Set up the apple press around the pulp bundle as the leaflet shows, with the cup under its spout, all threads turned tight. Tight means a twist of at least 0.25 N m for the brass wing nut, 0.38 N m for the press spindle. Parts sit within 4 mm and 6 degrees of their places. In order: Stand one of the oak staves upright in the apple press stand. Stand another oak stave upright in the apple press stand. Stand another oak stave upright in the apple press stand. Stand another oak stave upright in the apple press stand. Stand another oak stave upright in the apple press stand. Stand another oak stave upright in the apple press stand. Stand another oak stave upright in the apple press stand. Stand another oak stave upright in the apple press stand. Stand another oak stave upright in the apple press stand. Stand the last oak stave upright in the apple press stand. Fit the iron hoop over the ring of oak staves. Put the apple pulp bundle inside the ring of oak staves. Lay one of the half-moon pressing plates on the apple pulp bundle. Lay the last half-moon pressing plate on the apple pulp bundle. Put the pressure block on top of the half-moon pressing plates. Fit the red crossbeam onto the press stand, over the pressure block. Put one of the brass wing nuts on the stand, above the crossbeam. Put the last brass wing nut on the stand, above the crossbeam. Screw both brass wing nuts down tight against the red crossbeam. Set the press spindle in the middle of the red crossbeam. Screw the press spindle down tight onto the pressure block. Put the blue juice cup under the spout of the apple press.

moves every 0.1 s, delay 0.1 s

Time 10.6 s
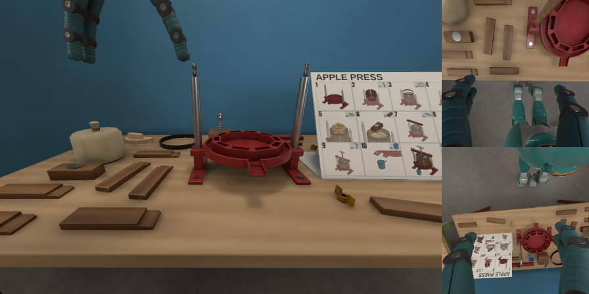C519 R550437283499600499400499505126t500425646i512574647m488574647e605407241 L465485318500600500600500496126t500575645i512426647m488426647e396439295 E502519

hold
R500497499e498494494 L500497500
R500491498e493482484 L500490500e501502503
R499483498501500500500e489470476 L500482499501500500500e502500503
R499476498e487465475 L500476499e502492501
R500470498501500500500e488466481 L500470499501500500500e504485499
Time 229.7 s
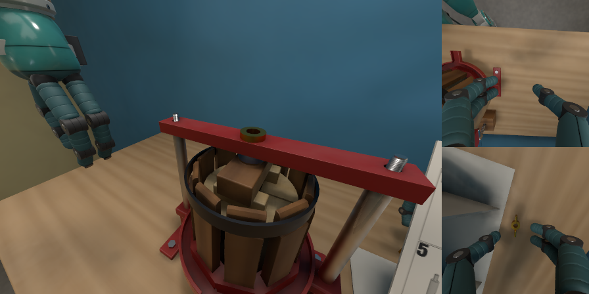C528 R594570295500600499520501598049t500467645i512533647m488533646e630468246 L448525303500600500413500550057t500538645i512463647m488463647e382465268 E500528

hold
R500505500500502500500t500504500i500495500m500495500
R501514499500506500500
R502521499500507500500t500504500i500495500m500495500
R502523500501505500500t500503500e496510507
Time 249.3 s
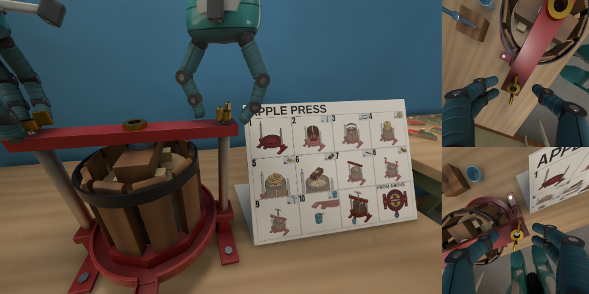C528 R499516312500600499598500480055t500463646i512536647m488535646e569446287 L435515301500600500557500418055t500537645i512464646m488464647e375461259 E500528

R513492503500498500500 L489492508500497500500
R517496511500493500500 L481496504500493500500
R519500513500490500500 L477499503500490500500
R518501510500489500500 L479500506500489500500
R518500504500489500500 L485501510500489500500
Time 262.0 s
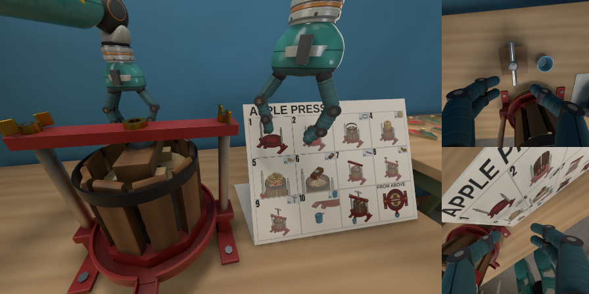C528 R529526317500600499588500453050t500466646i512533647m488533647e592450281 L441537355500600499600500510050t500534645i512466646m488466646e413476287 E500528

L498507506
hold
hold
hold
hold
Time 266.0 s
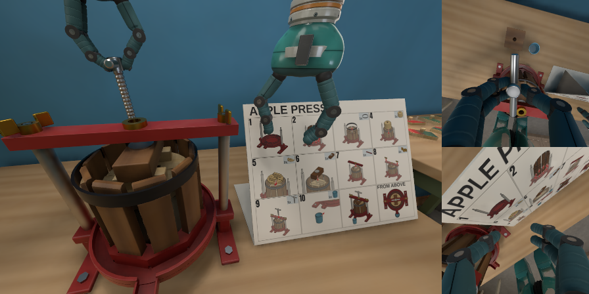C528 R529526317500600499588500453050t500466646i512533647m488533647e592450281 L452497332500600500594500535012t500515644i512485646m488486646e401455281 E500528

L527476459499495500500e501474493
L527481454499495500500e501480494
L520490462e500489497
L512498475499498499500
L506501488
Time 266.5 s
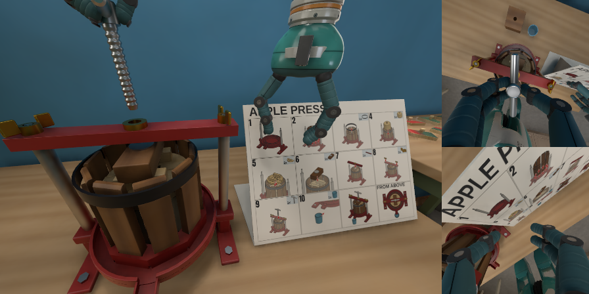C528 R529527317500600499588500453050t500466646i512533647m488533647e592450281 L466485311499600500591501542012t500515644i512485646m488486645e402443278 E500528

L502499496500499500500
hold
hold
L500501501
L499504501
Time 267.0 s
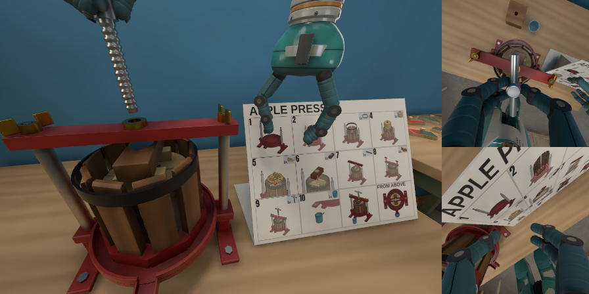C528 R529526317500600499588500453050t500466646i512533647m488533647e592450281 L467485307499600500590501544012t500515644i512485646m488486645e401443278 E500528

L499506500
L500507500
L500505500
L500502500
L499500500
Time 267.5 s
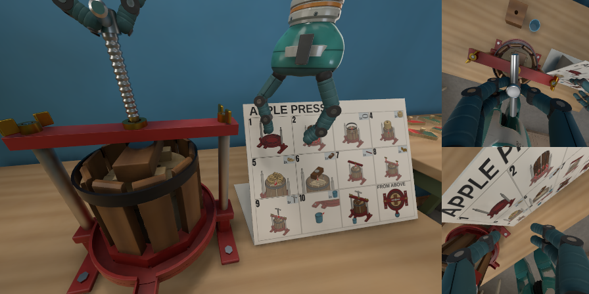C528 R529526317500600499588500453050t500466646i512533647m488533647e592450281 L467489307500600500590500544012t500515644i512485646m488487645e401444278 E500528

L499500500500503500500
L499501500500516500500
L499501500500531500500
L499501500500544500500
L499501500500552500500
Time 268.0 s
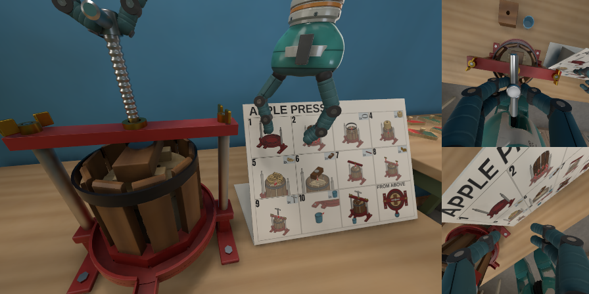C528 R529526317500600499588500453050t500466646i512533647m488533647e592450281 L467489307499600500598501521012t500515644i512485646m488487645e401446279 E500528

L499501501500555500500
L499501501500555500500i500524489m500521491e499499499
L499501501500555500500e499494497
L500501501500555500500
L500501501499555500500
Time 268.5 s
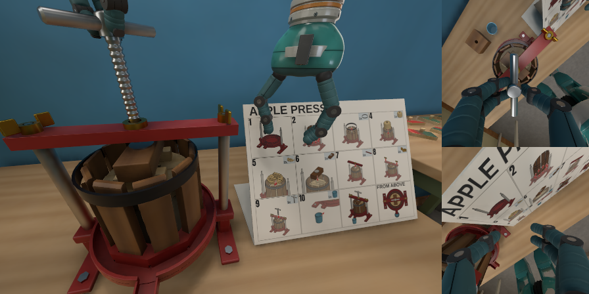C528 R529526317500600499588500453050t500466646i512533647m488533647e592450281 L467489307499600500570501429012t500515644i512485646m488487645e401447279 E500528

L500501502499555500500e499500500
L500501501500555500500e498495498
L501501501500555499500
L501501501500556499500
L501501501500554500500e501506502
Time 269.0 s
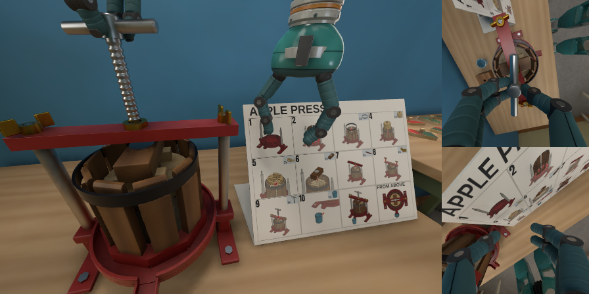C528 R529526317500600499588500453050t500466646i512533647m488533647e592450281 L466490307500600500475500403012t500515644i512485646m488487646e401448279 E500528

L502501501500548500500
L502501500500540500500
L502501500500524500500
hold
hold
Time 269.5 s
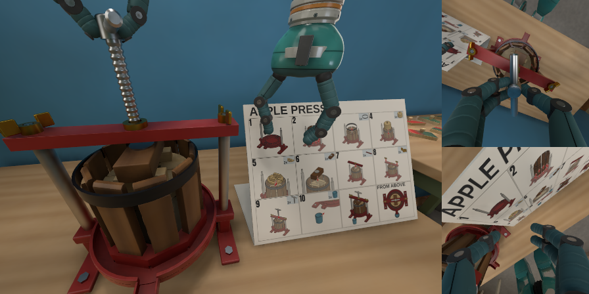C528 R529526317500600499588500453050t500466646i512533647m488533647e592450281 L466490307500600500414500448012t500515644i512485646m488487646e401451280 E500528

hold
Lt500485494i500513495m500511496
Lt500501500i500501500m500501500
Lt500501500i500499500m500499500
Lt500502500i500497500m500497500
L501502499t500502500i500496500m500496500
Lt500507500i500491500m500490500
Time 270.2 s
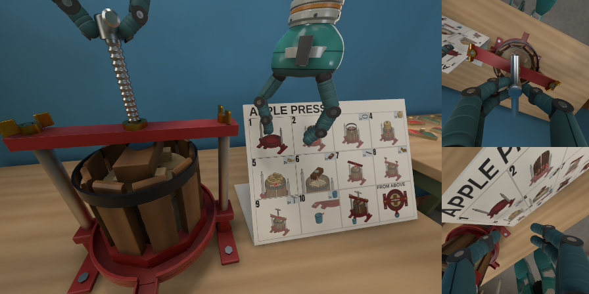C528 R529527317500600499588500453050t500466646i512533647m488533647e592450281 L467490307500600500414500449017t500519645i512484646m488485646e401451280 E500528

Lt500518500i500483500m500479500
Lt500525500i500477500m500475500
Lt500526500i500474500m500473500
Lt500517500i500481500m500482500
Li500489500
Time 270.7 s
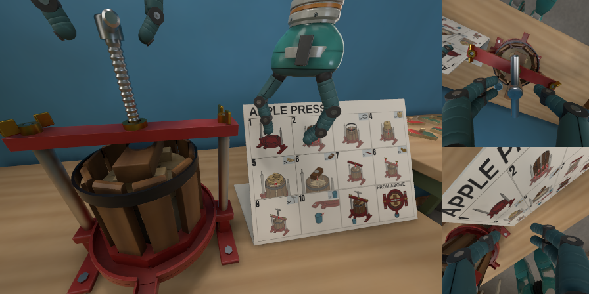C528 R529526317500600499588500453050t500466646i512533647m488533647e592450281 L467490307500600500414500450067t500544645i512460646m488459647e401451280 E500528

hold
hold
hold
L503499502
L509498505
L510498515500496500500
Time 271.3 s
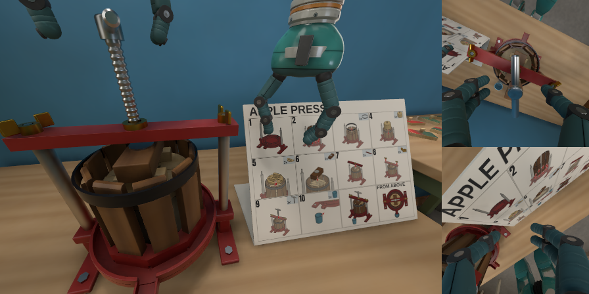C528 R529526317500600499588500453050t500466646i512533647m488533647e592450281 L467490308500600500414500450086t500552645i512449647m488449646e401451280 E500528

L505499529500489500500
L504500535500484500500
L510501532500483500500
L517501522500483500500
L522501511501482500500t500496501
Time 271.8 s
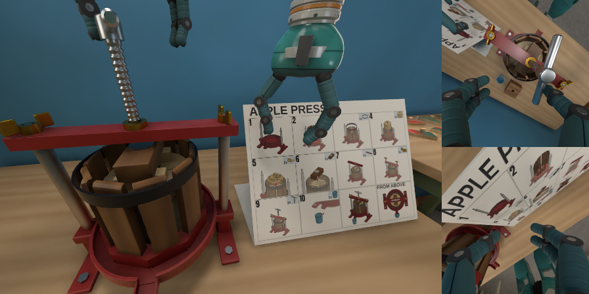C528 R529526317500600499588500453050t500466646i512533647m488533647e592450281 L472490321500600499426499433090t500556645i512449647m488449646e411451285 E500528

L522501499501482500500t500494501
L518501487501482500500t500493501
L508501478500482500500t500495500e494490496
L495501473500482500500e481484490
L482501476500482499500t500502500e473489487
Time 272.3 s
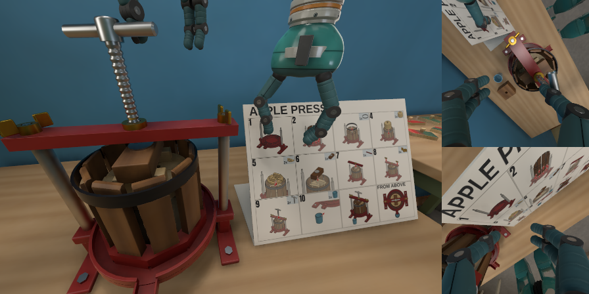C528 R529526317500600499588500453050t500466646i512533647m488533647e592450281 L480490320500600500452499412082t500548646i512449647m488449646e416449286 E500528

L471501482500483499500t500505500
L464502493499483500500t500507500
L463502506499482500500t500508500
L467502517499482500500t500507500
L476501525500483501500
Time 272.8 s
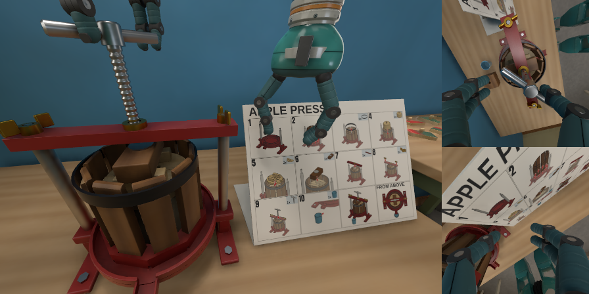C528 R529527317500600499588500453050t500466646i512533647m488533647e592450281 L466491314501600500484500401086t500552646i512449647m488449646e402446279 E500528

L489501528500483501500
L502501527500483500500t500496500
L513501519500483500500t500493500
L521501508501482500500t500492500
L522501495501482500500t500492500
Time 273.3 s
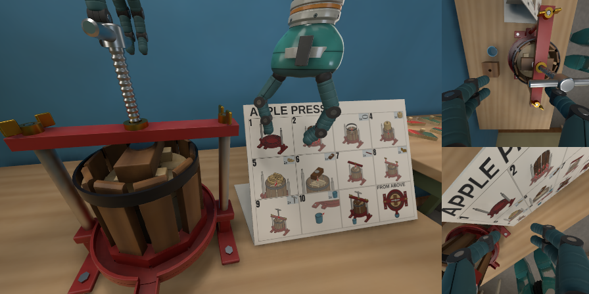C528 R529527317500600499588500453050t500466646i512533647m488533647e592450281 L462492326500600498517498401091t500557645i512449647m488449646e406447281 E500528

L519501481500482500500t500497500
L509501472500482500500
L497501467500482500500t500504501
L484501468500482500500t500507501e473493484
L474502473500483500500t500509500
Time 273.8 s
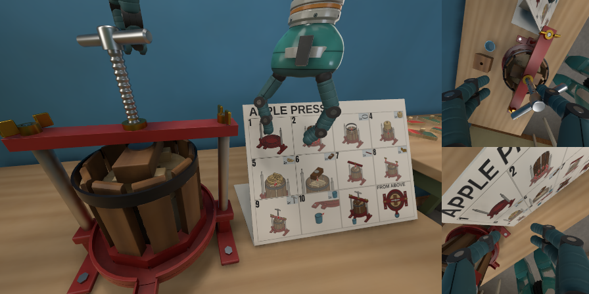C528 R529527317500600499588500453050t500466646i512533647m488533647e592450281 L467492317500600500549500413078t500545645i512449647m488449646e404446280 E500528

L467502483499483500500t500507500
L465501496499483500500t500504499
L469501508499483500500
L477502517499483500500t500497500
L490501522500483500500t500494501
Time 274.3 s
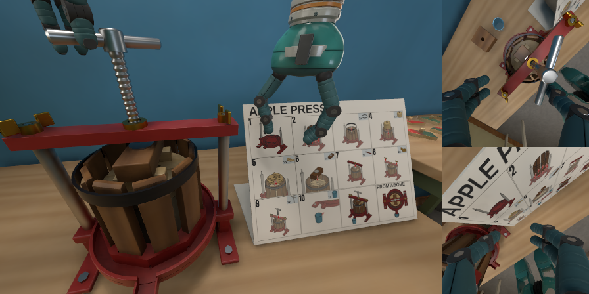C528 R529526317500600499588500453050t500466646i512533647m488533647e592450281 L452493311500600499575499434093t500559645i512449647m488449646e391444271 E500528

L503501523501482500500t500492501
L515501516501481500500t500492501
L524501505500481500500t500496500
L527501492500482500500t500499500
L524501479500482500500t500503500
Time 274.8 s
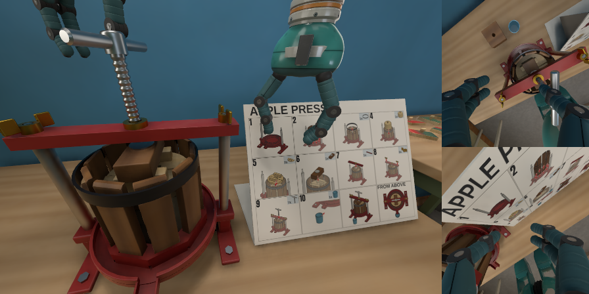C528 R529526317500600499588500453050t500466646i512533647m488533647e592450281 L455493319500600499593499463081t500548646i512449647m488449646e396444275 E500528

L516501469500482500500t500506500e498491495
L506501463500483500500t500508500
L493501463500483500500t500508500
L482501468499483500500t500505500
L474501479499483500500
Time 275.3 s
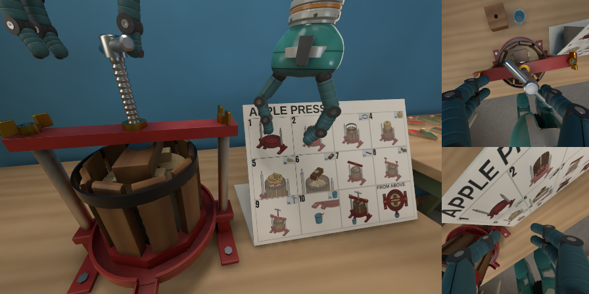C528 R529527317500600499588500453050t500466646i512533647m488533647e592450281 L460494304500600500600500496087t500553646i512449647m488449646e393441272 E500528

L472501492499483500500t500498500
L476502504499483500500t500495500
L483502515500483500500t500493500
L494501521500482500500t500492500
L507501523500481500500t500494500
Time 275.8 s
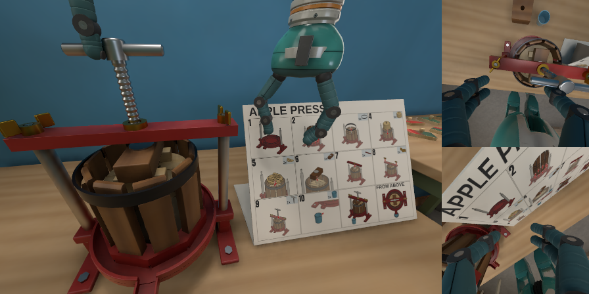C528 R529526317500600499588500453050t500466646i512533647m488533647e592450281 L448495301501600499596500527090t500556645i512449647m488449646e384441264 E500528

L520501517500482500500t500498500
L530501508501482501500t500502500e522494517
L533501496501482501500t500505500e521495515
L532501483500482500500t500508500e516498512
L525501473500483499500t500508500
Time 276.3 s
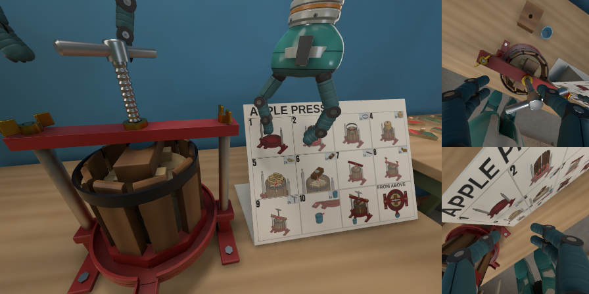C528 R529526317500600499588500453050t500466646i512533647m488533647e592450281 L458495307500600500581500559080t500546645i512449647m488449646e394440272 E500528

L516501466500484499500t500507500
L503500466500483500500
L491501471500483500500
L482501481499483500500t500496501
L477501493499483500500t500493501
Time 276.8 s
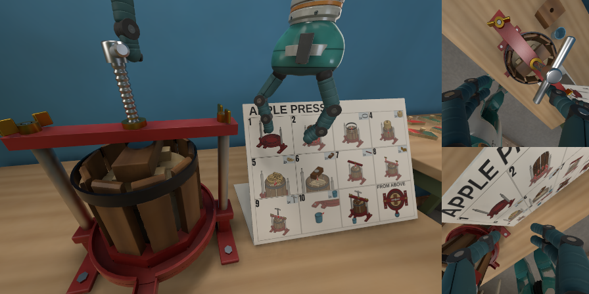C528 R529526317500600499588500453050t500466646i512533647m488533647e592450281 L464496291500600501557499582093t500559645i512449647m488449646e392437270 E500528

L479501507499482500500t500491501
L486501519500482500500t500492500
L497502526500482500500t500496500
L510502528500481500500
L523502524500481500500t500504500e525496518
